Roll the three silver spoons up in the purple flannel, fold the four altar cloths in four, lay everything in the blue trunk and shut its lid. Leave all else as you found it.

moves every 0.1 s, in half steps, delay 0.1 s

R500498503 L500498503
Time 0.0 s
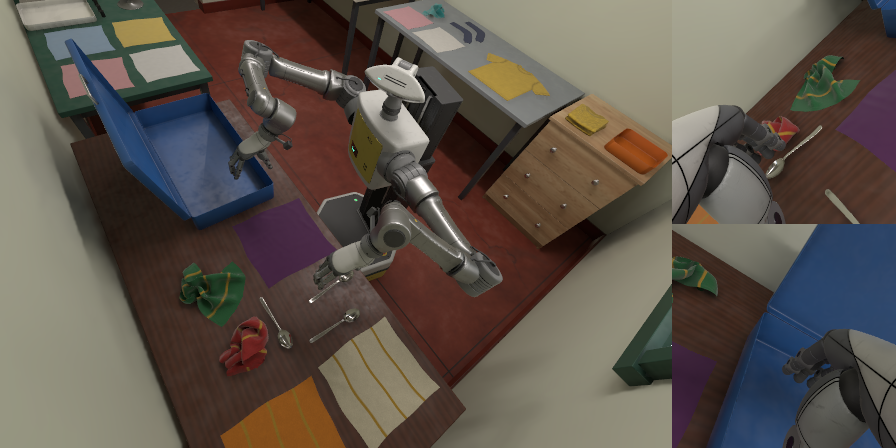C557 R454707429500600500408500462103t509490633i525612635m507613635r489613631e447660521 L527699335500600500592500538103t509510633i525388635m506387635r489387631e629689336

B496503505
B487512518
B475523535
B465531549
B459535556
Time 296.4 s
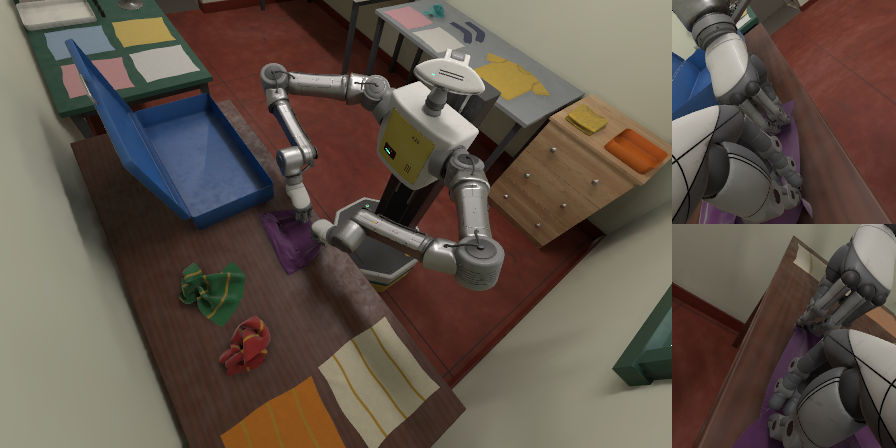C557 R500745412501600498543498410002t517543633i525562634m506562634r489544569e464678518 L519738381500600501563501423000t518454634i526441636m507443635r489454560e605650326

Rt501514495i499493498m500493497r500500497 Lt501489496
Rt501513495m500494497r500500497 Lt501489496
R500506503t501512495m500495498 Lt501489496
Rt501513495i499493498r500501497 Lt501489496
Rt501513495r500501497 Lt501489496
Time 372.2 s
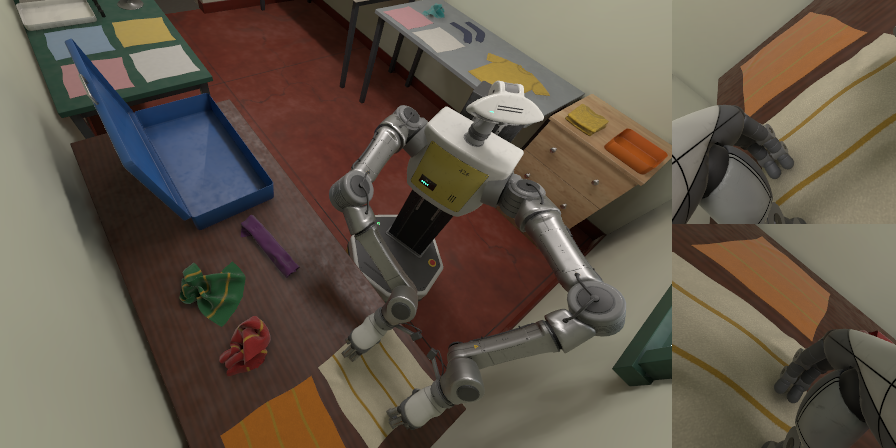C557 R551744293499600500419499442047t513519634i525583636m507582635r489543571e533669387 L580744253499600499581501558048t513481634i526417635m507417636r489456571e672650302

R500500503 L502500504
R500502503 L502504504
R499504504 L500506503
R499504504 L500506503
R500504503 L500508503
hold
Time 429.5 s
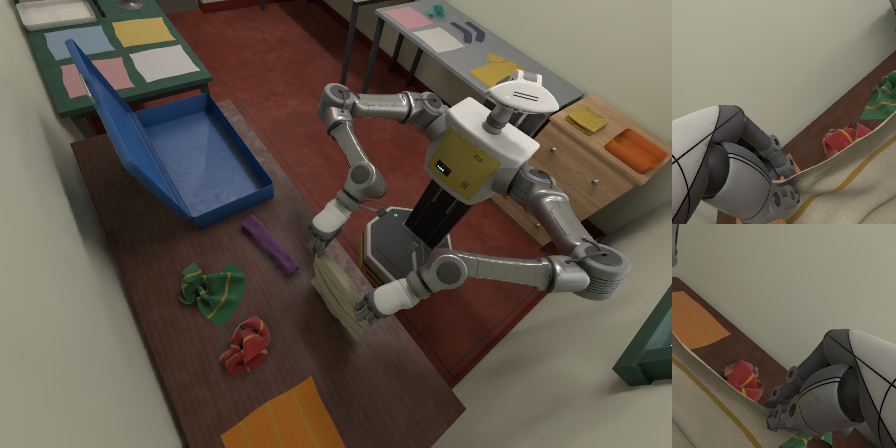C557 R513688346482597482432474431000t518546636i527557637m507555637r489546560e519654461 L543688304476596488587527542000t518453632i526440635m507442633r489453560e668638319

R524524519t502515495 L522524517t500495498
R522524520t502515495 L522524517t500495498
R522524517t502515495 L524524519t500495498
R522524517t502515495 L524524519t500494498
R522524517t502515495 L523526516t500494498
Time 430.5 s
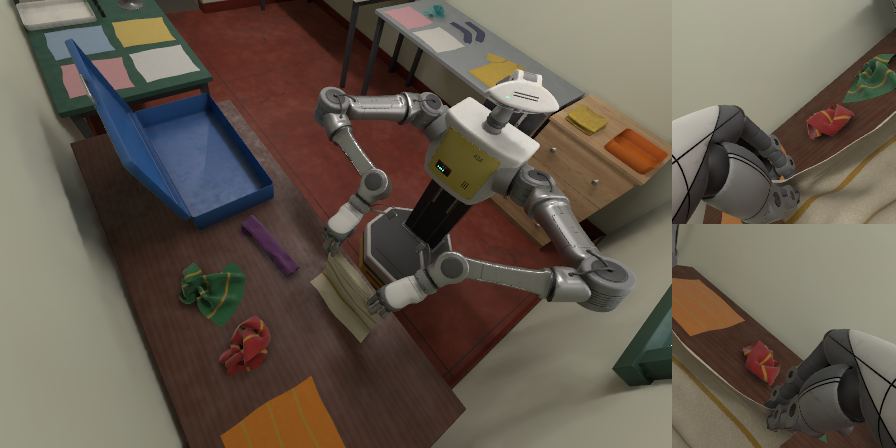C557 R525701354482597481432474431000t518546636i527557637m507555637r489546560e517660465 L555701312476596488587527542000t518453632i526440635m507442633r489453560e677647315

R522524517503500500500t502515495 L522522517t500495498e510508497
R522524517t502515495 L524524519501500498500t500494498
R524524519501500498500t502515495 L524524519t500494498
R522524517501500498500t502515495 L522526517501500496500t500494498
R522524517502500497500t502515495 L522524517t500494498
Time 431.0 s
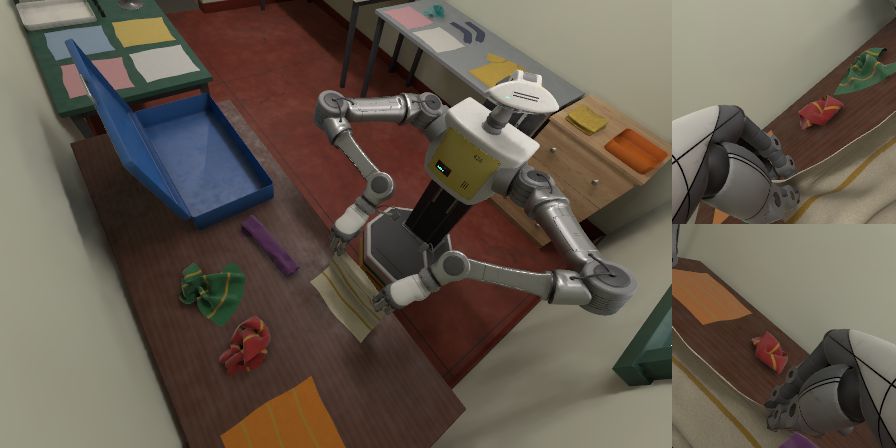C557 R531708359483597482432475431000t518546636i527557637m507555637r489546560e516664466 L561708316477597488587526542000t518453632i526440635m507442633r489453560e681649314

R522524517502500497500t502515495 L522524517502500497500t500495498
R524522519502500497500t502515495e499506502 L522524517502500497500t500495498
R524522519504500498500t502515495 L522522517t500494498
R522522517t502515495 L524522519501500496500t500494498
R520520516502500497500t502515495 L520520516t500494498
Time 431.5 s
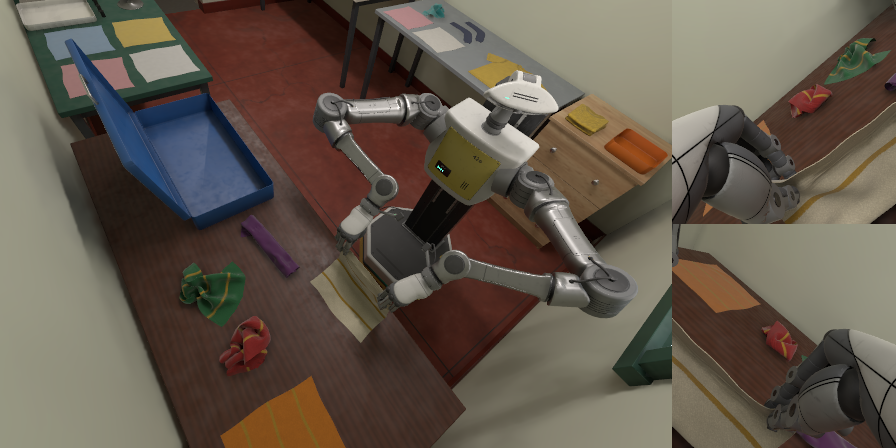C557 R536715363485598485431478431000t518546636i527557637m507555637r489546560e516667466 L566715321479597490588523542000t518453632i526440635m507442633r489453560e684652313

R513514510t502515495 L511512511t500494498
Rt502515495 Lt500494498
Rt502515495 Lt500495498
Rt502515495 L502498501t500495498
Rt502515495 Lt500495498
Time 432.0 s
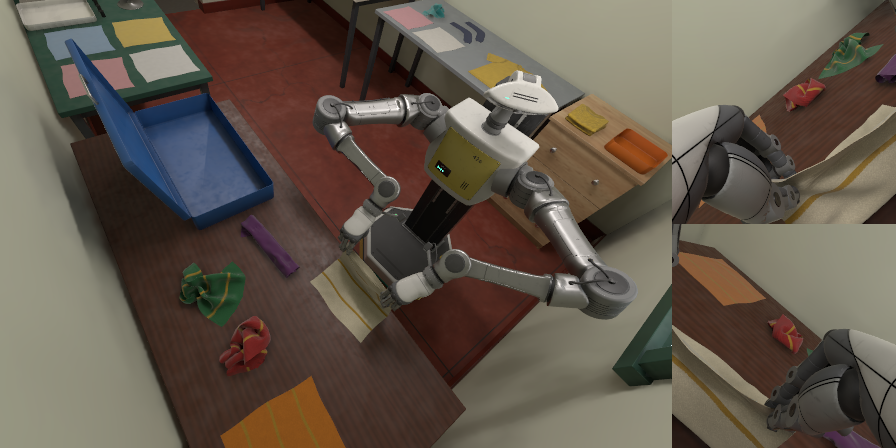C557 R538717364486598486431480430000t518546636i527557637m507555637r489546560e516668466 L568717322480598490588522542000t518453632i526440635m507442633r489453560e685653313

Rt502515495 Lt500494498
Rt502515495 Lt500494498
Rt502515495 L502498504t500494498
Rt502515495 Lt500494498
Rt502515495 Lt500494498
Rt502515495 Lt500495498
Rt502515495 Lt500495498
R494500498501500498500t502515495 L497502498504498495500t500494498
R484502488507498495500t502515495 L491504493506496489500t500494498
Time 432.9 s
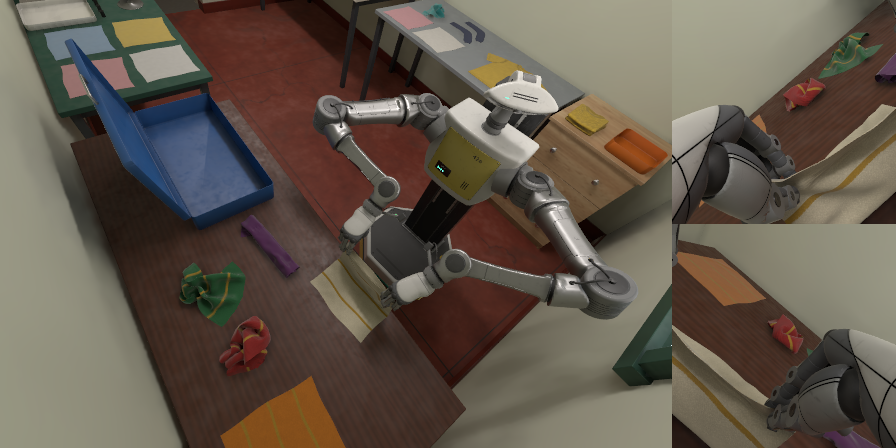C557 R538717364486598486431480430000t518546636i527557637m507555637r489546560e516668466 L568718322482598491588520543000t518453632i526440635m507442633r489453560e684653313

R476504481510498490500t502515495 L486506489507496485500t500494498e462476506
R473504479511498489500t502515495 L486508489507494485500t500494498e462476506
R475504480510498490500t502515495 L486510489508494486500t500495498e462482506
R476506481510498490500t502515495 L487510487507494488500t500495498
R478508480509500489500t502515495 L486510486506496487500t500494498
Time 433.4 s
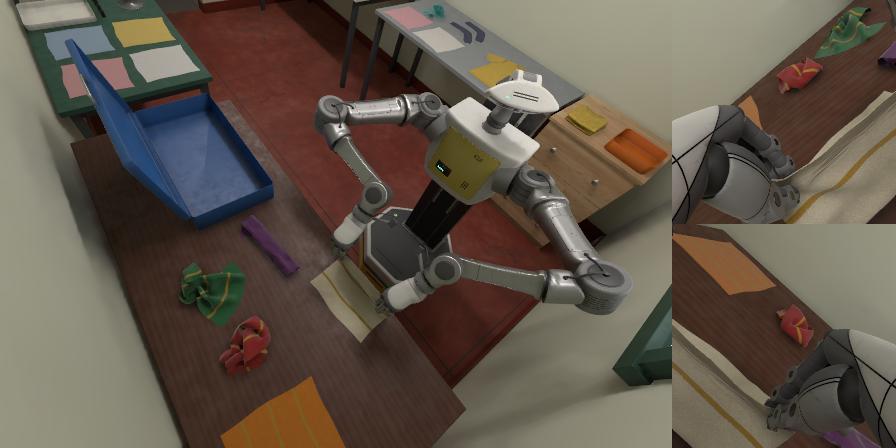C557 R532719359495600496431494428000t518546636i527557637m507555637r489546560e517666462 L565721319494600498588506548000t518453632i526440635m507442633r489453560e676648315

R478510480509500489500t502515495 L486512486506496487500t500494498
R478510483509498492500t502515495 L484512488507496488500t500494498
R480510484509498492500t502515495 L484514488507494488500t500494498
R481514482509498492500t502515495 L484514488507494488500t500494498
R481516482509500492500t502515495 L483516486506496489500t500494498
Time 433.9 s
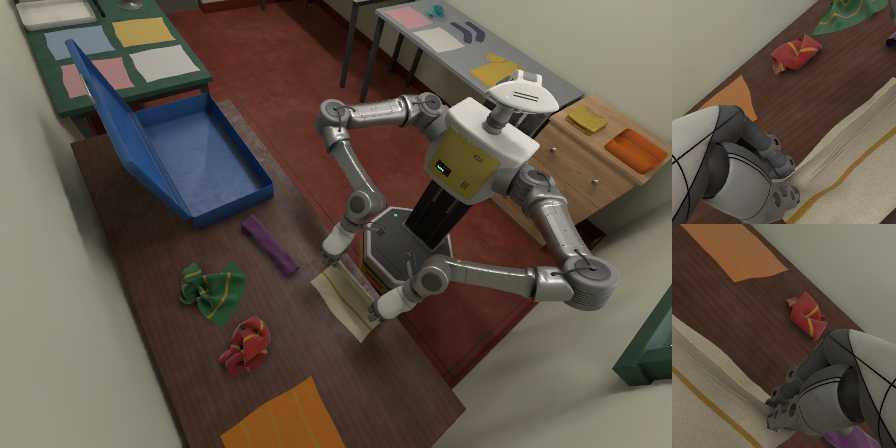C557 R527723353505600505432507427000t518546636i527557637m507555637r489546560e519666457 L561725315506600505585492552000t518453633i526440635m507442633r489453560e666647317

R481518485509500492500t502515495 L482516484506498489500t500495498
R482518484509498492500t502515495 L482518484506498489500t500495498
R482520484509498492500t502515495 L483518486506496489500t500495498
R484522485509498492500t502515495 L484520485506496489500t500494498
R486524486509500492500t502515495 L486522486506496489500t500494498e454512513
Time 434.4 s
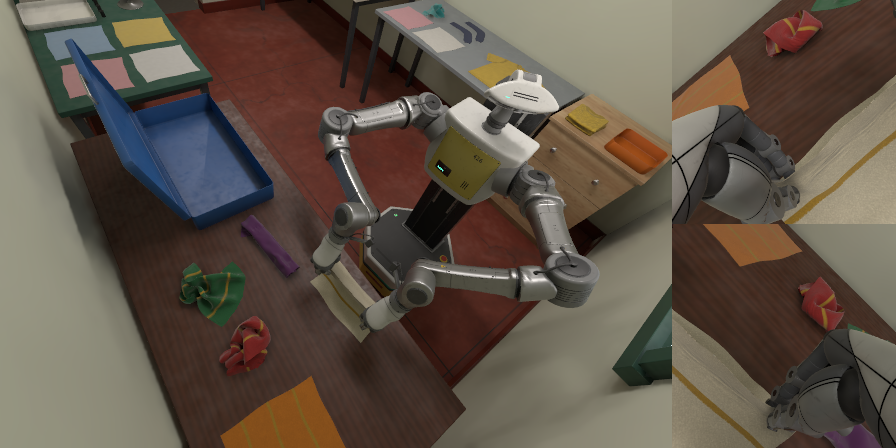C557 R522729349513598514434519427000t518547636i527557637m507555637r489546560e522669450 L557730310516598511582480553000t518453632i526440635m507442633r489453560e657649319

R487524487508500493500t502515495 L487522487506498489500t500494498
R489524489508500493500t502515495 L490522490505498491500t500495498
R489524491508500493500t502515495 L492522491505498491500t500495498
R492526491508500493500t502515495e519510466 L493524492506498489500t500494498
R491528493508500493500t502515495 L493524492506498489500t500494498
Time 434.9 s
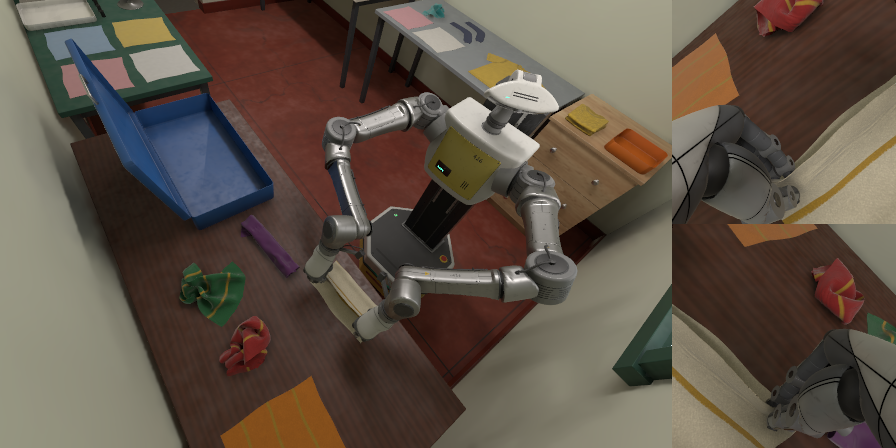C557 R519736346520596522436529429000t518547635i527557637m507555637r489546560e526672443 L554737308525595518579469553000t518453632i526440635m507442633r489453560e648653321

R493528492509500492500t502515495 L495526493505498491500t500494498
R494530495509500492500t502514495 L495526496505500491500t500494498
R497520498t502514495 L500520497503500492500t500494498
R500508500501500498500t502514495 Lt500494498
Rt502514495 Lt500495498
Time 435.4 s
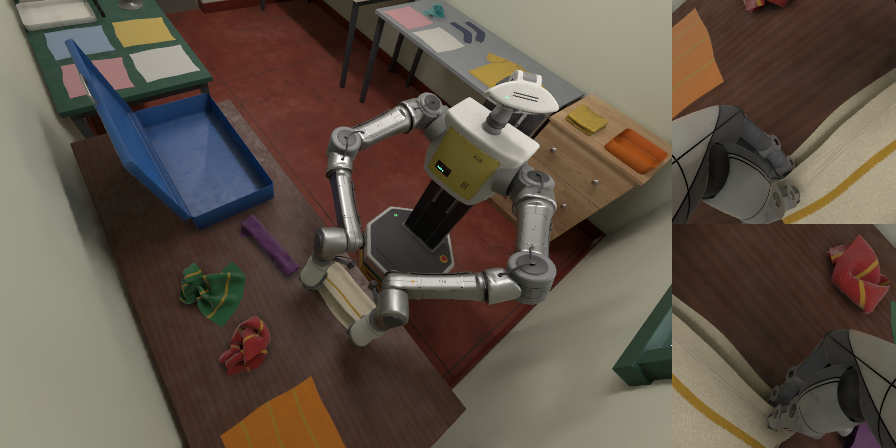C557 R518742344525593528438537431000t518547635i527557637m507555637r489546560e529675438 L554743306531592522576462552000t518453632i526440635m507442633r489453560e642658323

Rt502515495 Lt500495498
R500498503t502515495 Lt500495498
Rt502515495 Lt500494498
R500498503499500502500t501512496i498492497m499493496r500500501 L500498503499500502500t500496499i499504499m500501500r500501501
R502496504496500505500t501506497i498495498m500496497r500498505 L500496503496500505500t499501501i499502500m500499501r500502505
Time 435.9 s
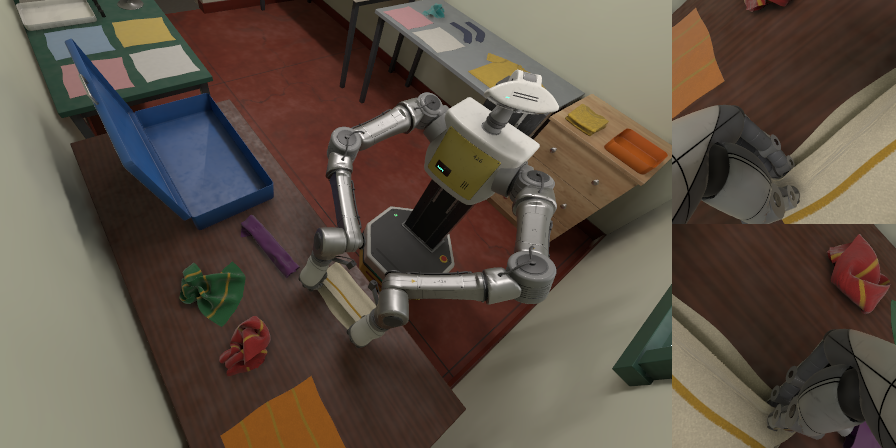C557 R518742344525593527438537431000t518547635i527557637m507555637r489546560e529675438 L554742306531593521576462552000t518453633i526440635m507442634r489453560e642658323

R502496504495500506500t500500499i499498499m500500499r500498509 L502494501494500508500t498508501i500497500m500495501r500502507
R500496503492500507500t500497499i499501499m500502499r500500508 L502494501495500509500t499507501i500498500m500497501r500502510
R500498500492500507500i499499499r500499506 L502496501495498509500t499508501i501496500m500495501
R499498502492500507500t500498500i499500499m500502499 L499498502494500508500
R497498500493502505500t500498500i499501499m500503499 L498496499494500508500t499505500i500496500m500496500e500498500
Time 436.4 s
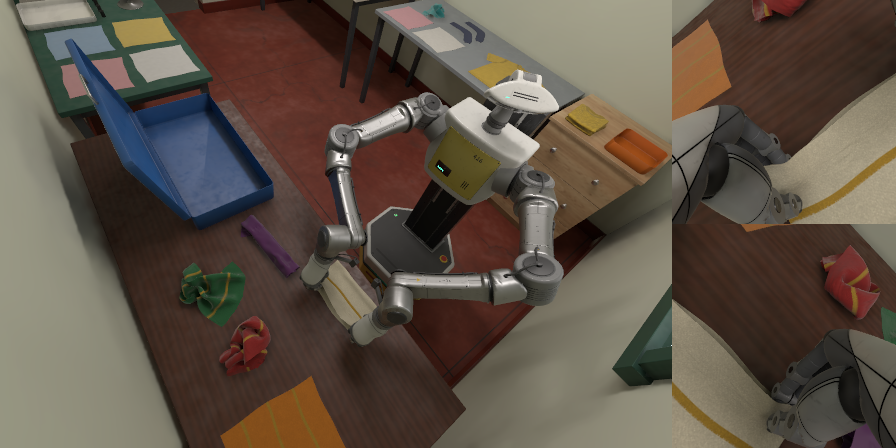C557 R517742344519596522436529429000t517543634i526557636m507557635r489544571e527675441 L553742306524596517579471554010t516463634i526436635m507436635r489456572e646657321

R497496500493502505500t499496500i499503499 L497496500495500509500m500497500
R498498499492500507500i500504500m500503500 L497496500495500509500t500503500i500497500m500497500
R498498499492500507500i501504501m500503501 L498498499494500508500i500498500
R497498500492500507500t500497500i501504501m500504501 L498498499494500508500t499503500i500496500m500496500
R496496499492500507500m500503500 L498498499495500506500
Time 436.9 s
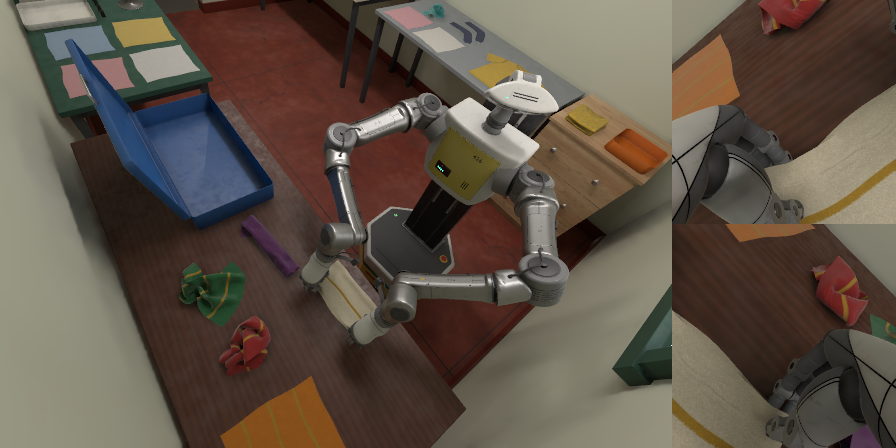C557 R516742343514598515434521428007t517539634i526562636m507562636r489543571e526676444 L552742305517598512581479555019t516467634i526432635m507432635r489456572e649656320

R496498499492500507500t500497500i500503500m500503500 L497498498495500506500t499504500i500497500m500497500
R494498498492500507500t499495500i500505500m500505500 L494498495495498509500t499506500i500495500m500495500
R494500495492500507500t499492500i500508500m500508500 L492500494494500511500i500495500m500495500
R492500494492500507500t498490500i500510500m500510500 L491500493493500509500
R492500494492500507500m500508500 L489500491493500509500
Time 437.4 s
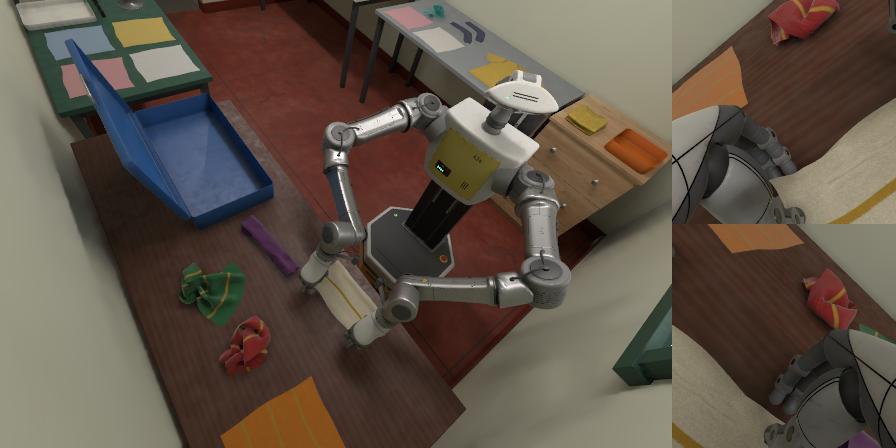C557 R514742341508599509433512427025t515530634i526572636m507571635r489543571e525677445 L550742302510599507582488557032t515474634i526425635m507425635r489456572e650657319

R491500495492500507500 L489500494494500508500
R492498497 L491496495
R495492496498500503500 L494492498
R497480498e505490491 L497480498499500502500
R498468499e504480495 L498468499
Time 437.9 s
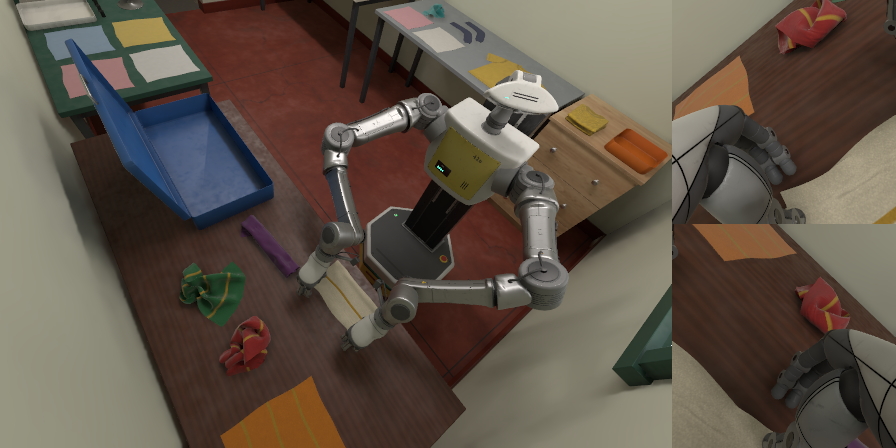C557 R512741339504600505433507426033t515526634i526575636m507576635r489543571e525677445 L547741301506600504582493557033t515474634i526425635m507424635r489456572e650658319

R499454502e502474491 L498454499
R500444503 L499448502
R500454503 L499454502
R500478503
L502494501
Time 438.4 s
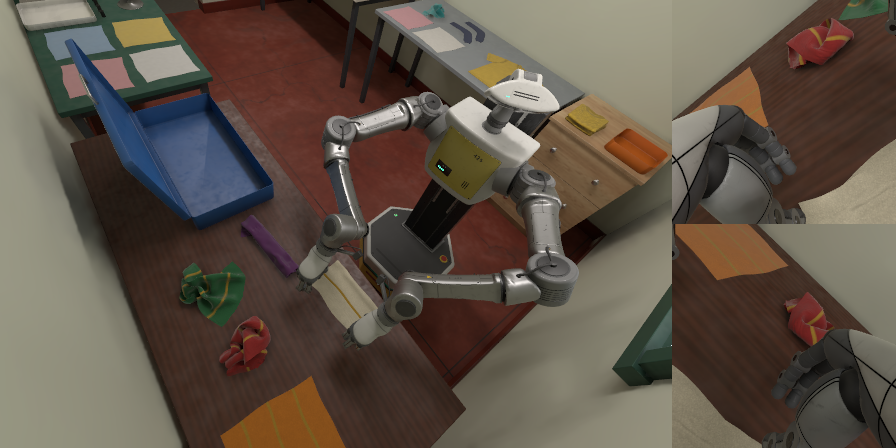C557 R512730339504600505433506426033t515526634i526575636m507576635r489543571e524671446 L547731300506600504582493557033t515474634i526425635m507424635r489456572e651652320

hold
Rt500501500i500499500m500499500
R508494503500492500500t500499500i500501500m500501500 L512490497499504502500
R516488505497478500500t500501500i500499500m500499500 L530482485499508504500e526492493
R523484506496470502500t500497500i500502500m500502500 L544478476499510504500
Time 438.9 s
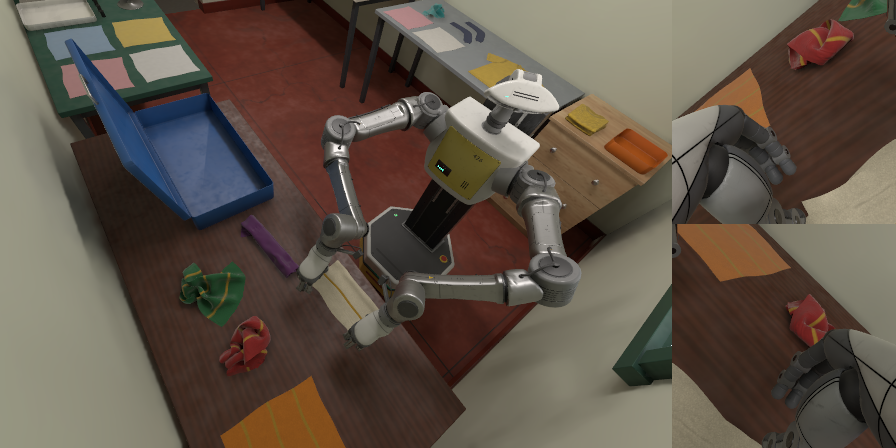C557 R513730339504600505438506422033t515526634i526576636m507576635r489543571e524671447 L549730299505600503584494555033t515474634i526425635m507424635r489456572e655651319

R526484505496466502500t500500499i500499500m500499500 L547476473498510503500
R525484504496466502500t500497500i500503500m500503500 L544478476498512503500
R523488503497466500500t500501500i499500500m500499500 L540480478498512503500
R524490501496468499500t499497500i500504500m500503500e497494508 L540480478499510504500
R526490500496468499500t500501500i500500499m500499500 L539480480500510503500
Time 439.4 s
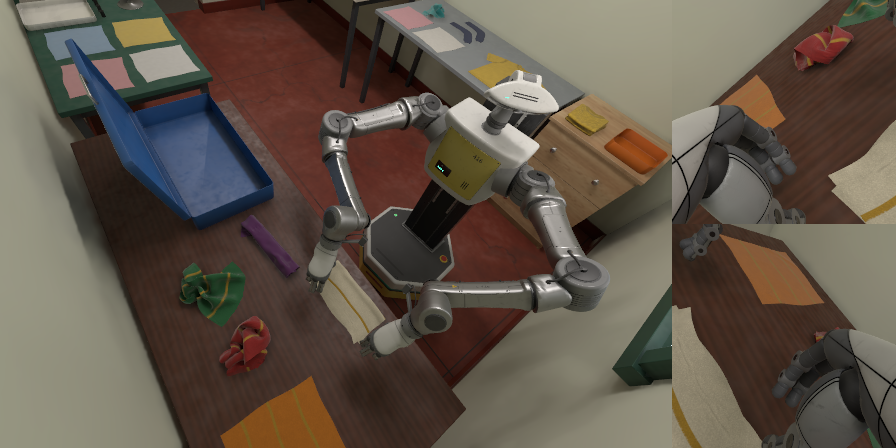C557 R519727339501600502464503407036t514525634i525577636m507577635r489543571e521670452 L560724292501600501589498546033t515474634i526425635m507424635r489456572e668648316

R526490500497466500500t499497500i500503500m500504500 L538482484499510502500
R524494501497466500500t500499500i500499500m500501500 L534484486499510502500
R523494500497468500500t499496500i500503500m500504500 L531486486499510502500
R524496499498468499500 L530488488500510500500
R525496497498466499500i500503500 L529490489500510500500e517492501
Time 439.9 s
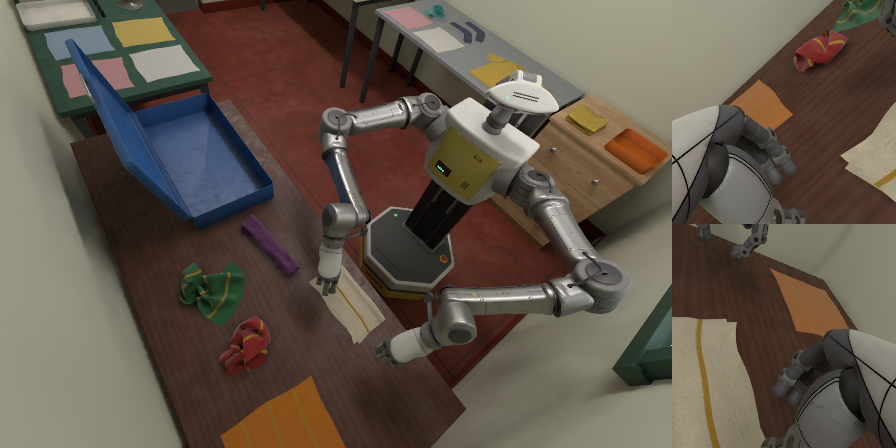C557 R526725338500600500493500400043t514521634i526580635m507581636r489543571e521669452 L569721287500600500593500537033t515474634i526425635m507424635r489456572e677647315

R525498497498466499500 L527490491500510500500
R524498496498468499500 L525490494500510500500
R525502494500468500500 L523490493500508500500
R525502494500466500500 L523492493500508500500
R526504493500466500500 L522494495500508500500
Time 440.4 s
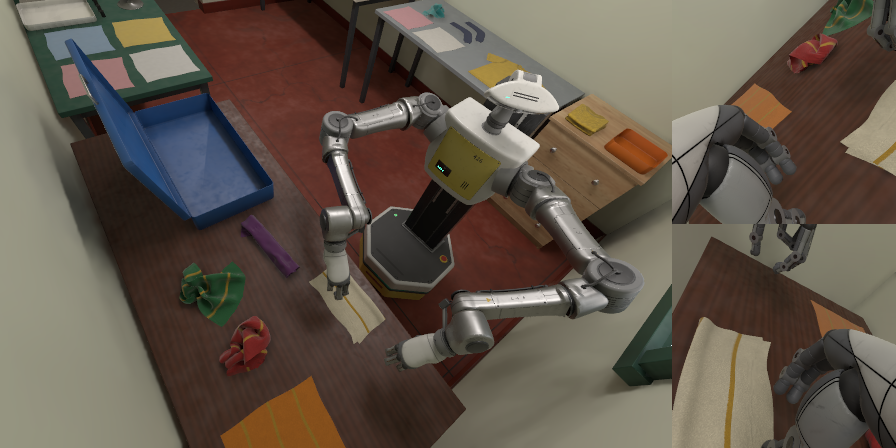C557 R532726336500600500524500403045t514520634i526581635m507582636r489543571e523671449 L575719284499600500596500529033t515474634i526425635m507424635r489456572e683646315

R526506493498466499500 L521494496500508500500
R526508493498468499500e518512468 L520492498500508500500
R527508491500468500500 L520492498500508500500
R527508488500468500500 L520494498500508500500
R527510488500466500500 L516496500498508499500
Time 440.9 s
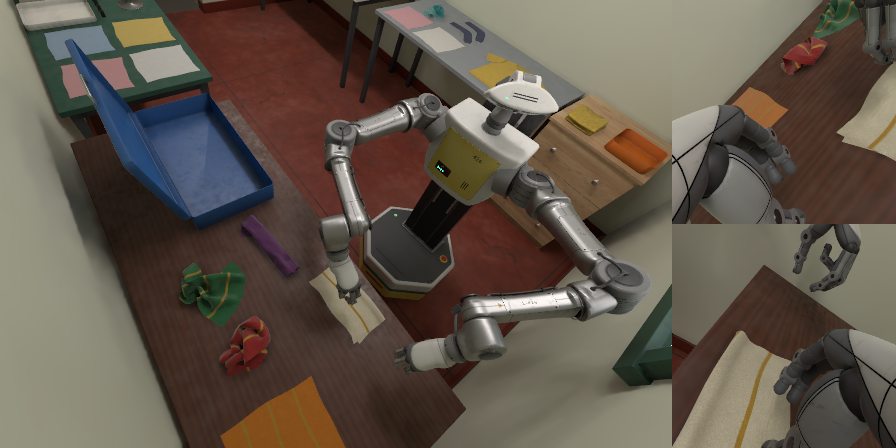C557 R539728333501600499552499414045t514520634i526581635m507582636r489543571e527674441 L581718283499600500597501522033t515474634i526425635m507424635r489456572e688646315

R526512487500466500500 L513496503498508499500
R519508492500476500500 L510496503
R510504497500488500500
hold
hold
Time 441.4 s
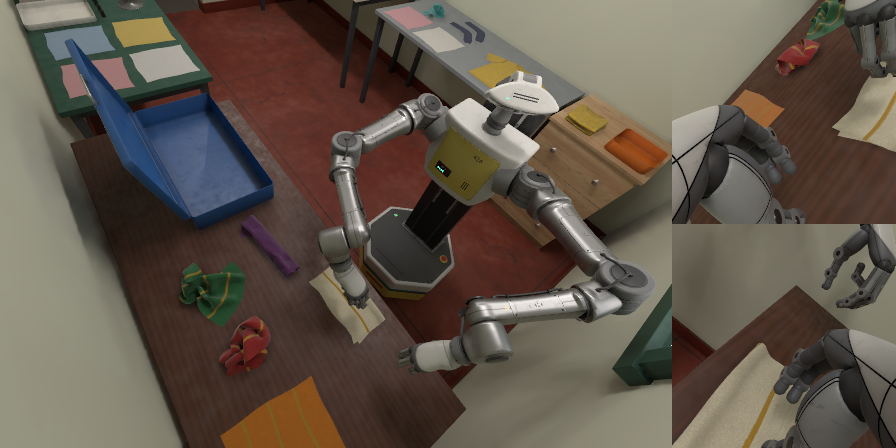C557 R543730331501600500566499425045t514520634i526581635m507582636r489543571e532677435 L583718282500600500598500519033t515474634i526425635m507424635r489456572e689646315

hold
hold
R500514503499504502500
R499532504499508502500
R498538506
R498534506499504502500
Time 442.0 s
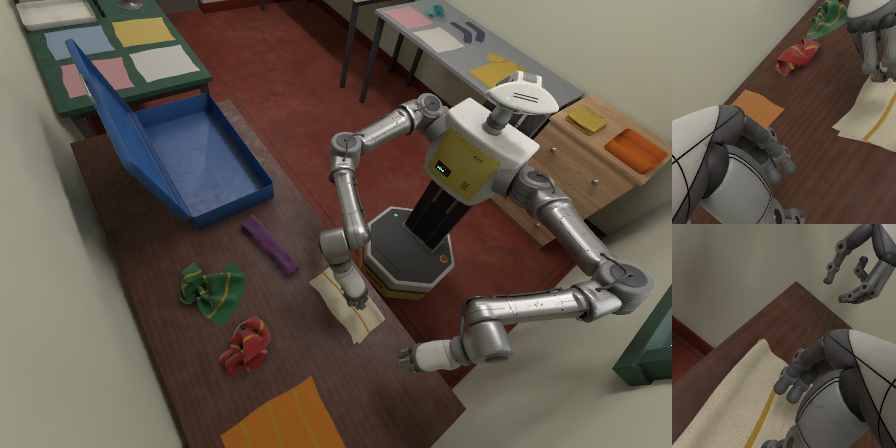C557 R542735331500600499564499423045t514520634i526581635m507582636r489543571e531680436 L583718282500600500598500519033t515474634i526425635m507424635r489456572e689646315

R500528503500504500500
R500522503
R500518503e508508493
R500518503
R500512503
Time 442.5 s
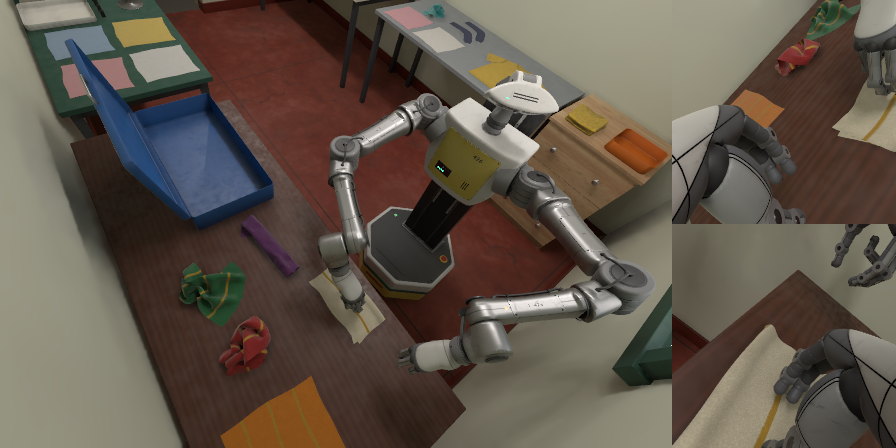C557 R542742331500600500562499422045t514520634i526581635m507582636r489543571e531683436 L583718282500600500598500519033t515474634i526425635m507424635r489456572e689646315

R502510504
hold
hold
hold
hold
R500498503
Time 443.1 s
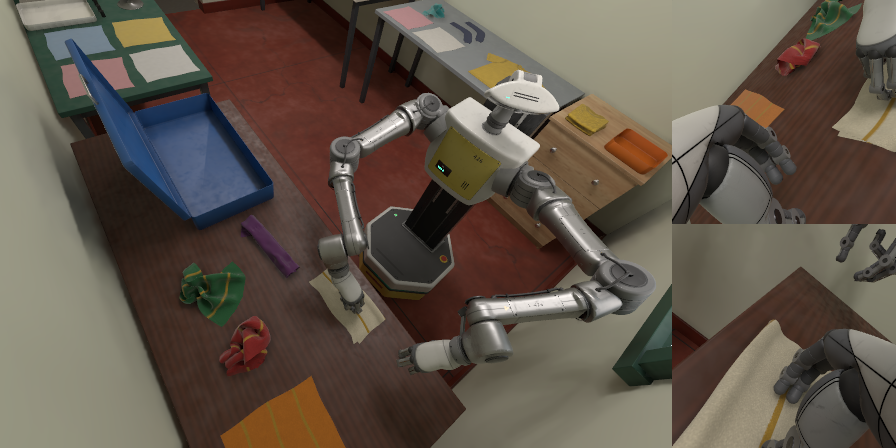C557 R542744331500600500562499422045t514520634i526581635m507582636r489543571e532684436 L583718282500600500598500519033t515474634i526425635m507424635r489456572e689646315

R500500503
R500502503
R500504503
R500504503
hold
hold
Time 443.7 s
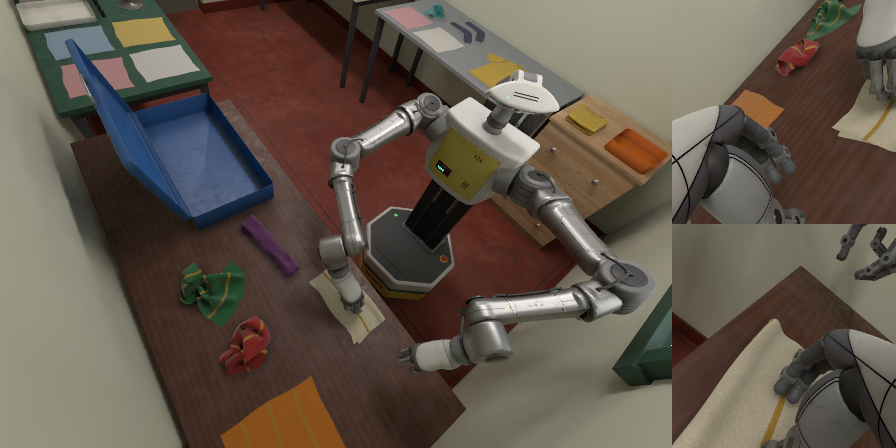C557 R542744331500600499562499422045t514520634i526581635m507582635r489543571e532684436 L583718282500600500598500519033t515474634i526425635m507424635r489456572e689646315

hold
R500506503
hold
R501504506
hold
Rm499500500
hold
R500504503
hold
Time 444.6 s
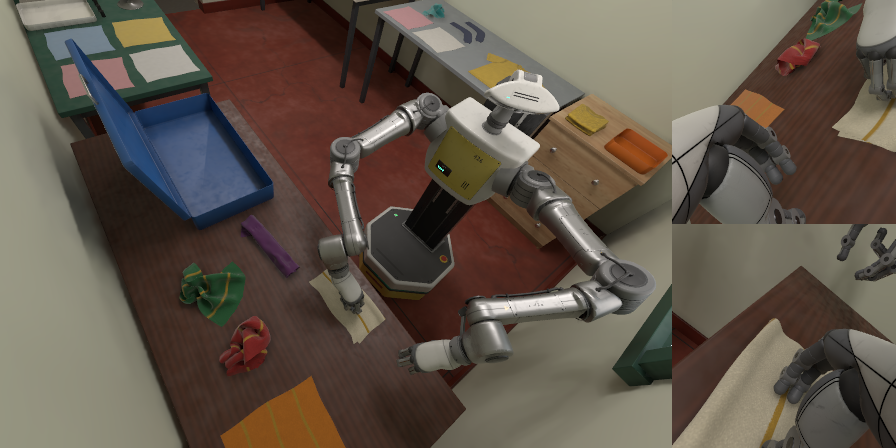C557 R542744331500600499562500422045t514520634i525581635m506582635r489543571e532684436 L583718282500600500598500519033t515474634i526425635m507424635r489456572e689646315

hold
Rt500502500i500499500m500499500
Rt501505500i500495500m501495500
hold
R502506504t501505500i500495500m500495500
R502506504t501505500i500495500m500495500
Rm500495500
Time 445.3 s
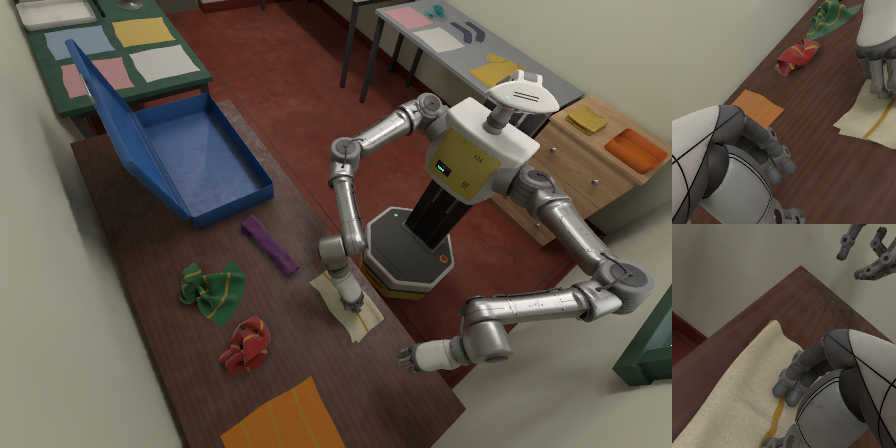C557 R542744331500600500562500422037t514523634i525577635m507576635r489543571e532684436 L583718282500600500598500519033t515474634i526425635m507424635r489456572e689646315

Rt501505500i500495500m500495500
R502504504t501505500i500495500m500495500
Rt501506500i500495500m500495500
Rt501506500i500495500m500495500
Rt501506500i500495500m500495500
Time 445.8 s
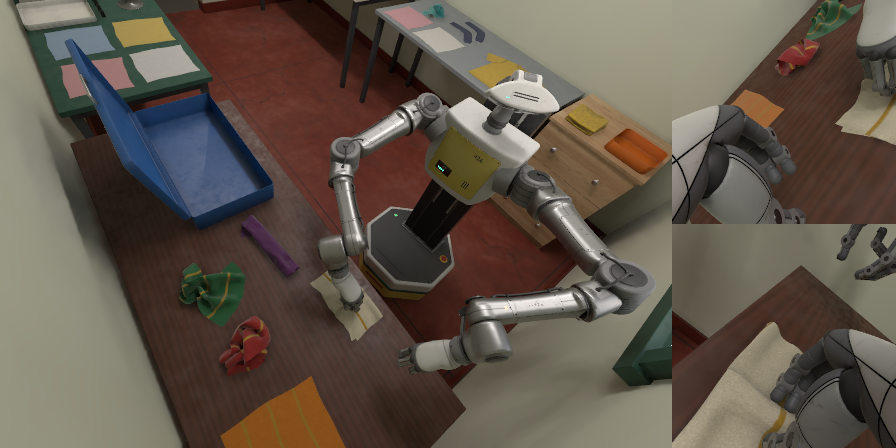C557 R542744331500600500562500422025t515527635i526569635m507568635r489543571e532684436 L583718282500600500598500519033t515474634i526425635m507424635r489456572e689646315

Rt501506500i500495500m500495500
Rt501506500i500495500m500495500
R500506503t501506500i500495500m500495500
Rt501507500i500494500m500495500
Rt501507500i500494500m500495500
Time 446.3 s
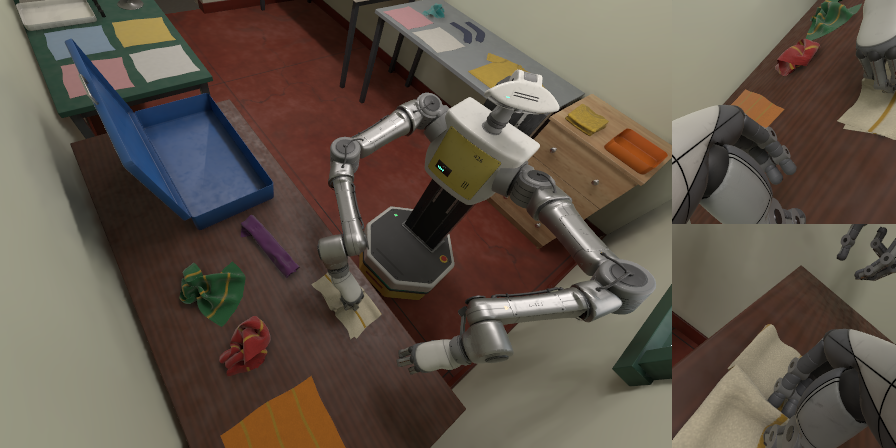C557 R542744331500600500562500422011t516533635i526562636m507561635r489543571e532684436 L583718282500600500598500519033t515474634i526425635m507424635r489456572e689646315

Rt501508500i500494500m500494500
R503506502t501503499i500493500m500494500
Ri500493499m500494500
R502506504t502511497i499496498m499497498
R502504504t502519495i498495497m499495496r500501498
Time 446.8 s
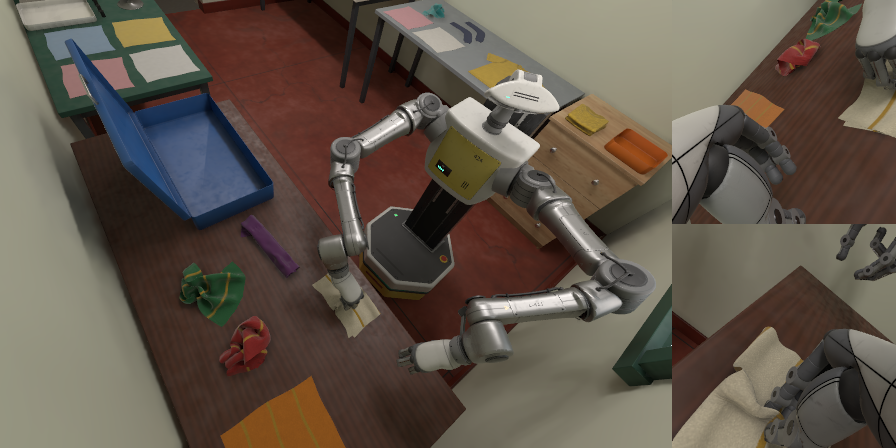C557 R542744331500600500562500422001t516535635i526553635m507553636r489543571e532684436 L583718282500600500598500519033t515474634i526425635m507424635r489456572e689646315

Rt503525492i497493497m499493495r500500497
R502504504t503523492r500500497
Rt502522492r500500497
R500506503t502522492r500500497
Rt502521492r500500497
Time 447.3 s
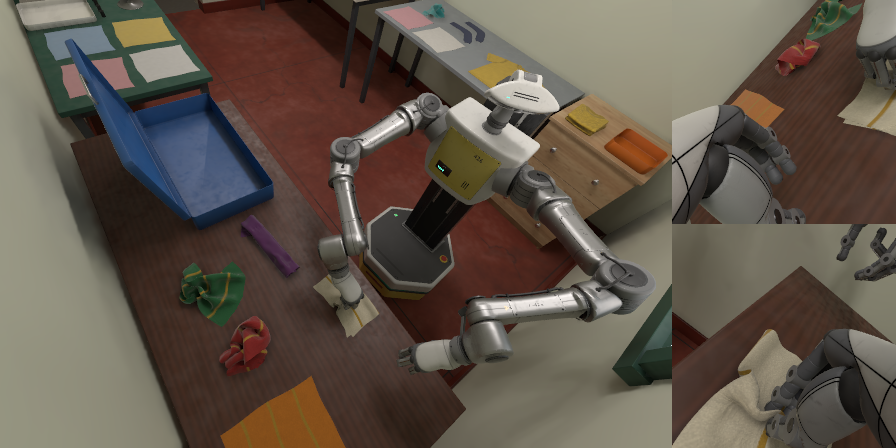C557 R542744331500600499562499422000t517540635i526555636m507554635r489544567e532684436 L583718282500600500598500519033t515474634i526425635m507424635r489456572e689646315

Rt502521492r500501497
Rt502521492r500501497
Rt502522492r500501497
Rt502522492r500501497
Rt502521492
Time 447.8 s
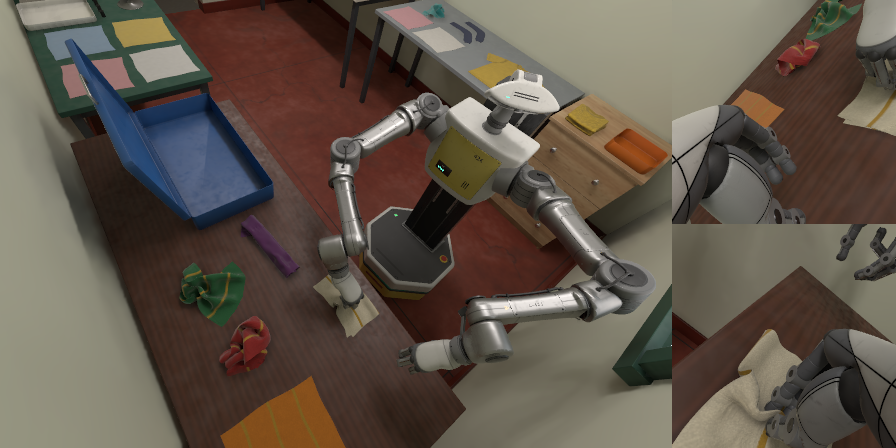C557 R542744331500600499562499422000t517540635i526555636m507554635r489545562e532684436 L583718282500600500598500519033t515474634i526425635m507424635r489456572e689646315

R500498503t502521493r500501499
Rt502519493m499492496
R501500506t502518494i498492497m499493496
R499496507t502518494
R499492507t502517494
